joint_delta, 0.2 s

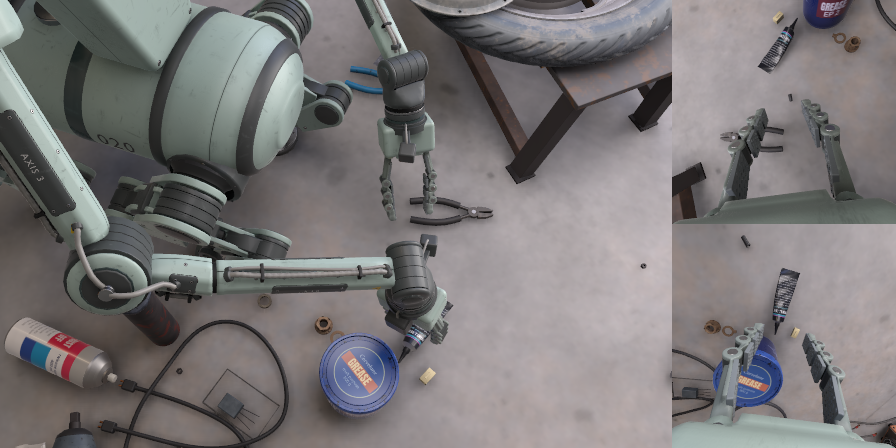R joints 23 23 -39 71 33 -69 128, 554 -188 145, 13 8 -99, 97 -23 11, 60. L joints 17 24 -56 79 41 -41 158, 484 16 127, 27 -45 -85, -86 -50 0, 52. Torso joints 12. Camera 534 -492 1106, -15 40 -91, 94 33 -1

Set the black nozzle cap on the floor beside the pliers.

R499515506534509473505500 L476508541537496468483508
